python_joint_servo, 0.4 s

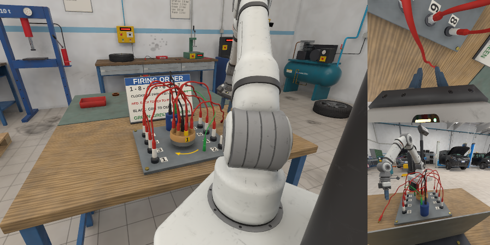R joints 62 41 92 9 34 -155, 377 -554 133, 18 -16 -97, 98 -5 19, 32. Torso joints 527. Base. Camera -31 344 475, 56 -72 -40, -79 -61 0
arm.servo_j([1.081, 0.713, 1.609, 0.152, 0.594, -2.701])
arm.gripper.move(0.032)
torso.move(0.527)
base.move(0.000, 0.000, 0.000)

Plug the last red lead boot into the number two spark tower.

arm.servo_j([1.041, 0.834, 1.472, -0.020, 0.557, -2.801])
base.move(0.000, 0.000, -0.001)
